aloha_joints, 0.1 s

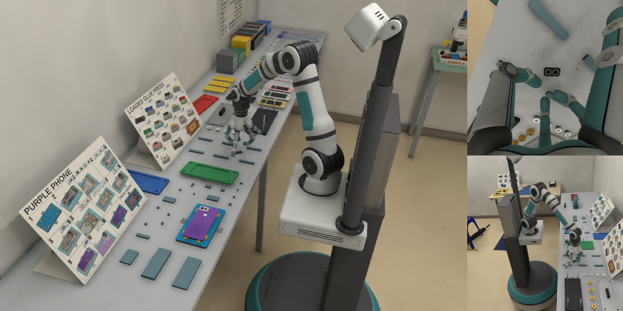R joints 38 21 113 0 46 -21, 437 -297 39, -1 0 -100, 95 -30 -1, 29, tips 0 -23 133, 113 -37 129, 13 18 133, -13 18 133, -113 -37 129. Torso joints 521. Base. Camera 33 1184 1033, 23 -79 -57, -96 -29 1
[0.668, 0.365, 1.974, -0.001, 0.808, -0.361, 0.18, 0.000, -0.023, 0.133, 0.113, -0.037, 0.129, 0.013, 0.018, 0.133, -0.013, 0.018, 0.133, -0.113, -0.037, 0.129, 0.521, 0.000, 0.000, 0.000]

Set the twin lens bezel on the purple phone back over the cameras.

[0.673, 0.377, 1.979, 0.002, 0.783, -0.366, 0.18, 0.000, -0.022, 0.133, 0.113, -0.037, 0.129, 0.013, 0.017, 0.133, -0.013, 0.018, 0.133, -0.113, -0.037, 0.129, 0.521, 0.000, 0.000, 0.000]
